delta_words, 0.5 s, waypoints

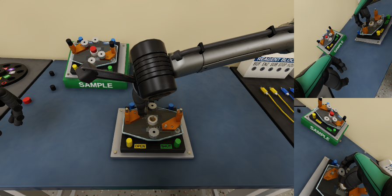R 2 299 275, -1 100 2, 5 -2 100, 19, tips 14 30 124, 24 65 125, 6 64 125, -10 40 58, -21 40 53. L -287 269 183, 0 100 0, -41 0 -91, 21, tips 15 -28 125, 24 -65 126, 6 -64 126, -10 -40 66, -22 -39 60. Base. Head -16 32. Camera 379, 4 69 73, 100 -6 0

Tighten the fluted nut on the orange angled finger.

R up 1 cw 40 tipright 1 close 15t502511497i499495498m500496499r499502498l500501498 L left 1 cw 1 close 1t500501500r500500499l500500500 B500500500 E499500
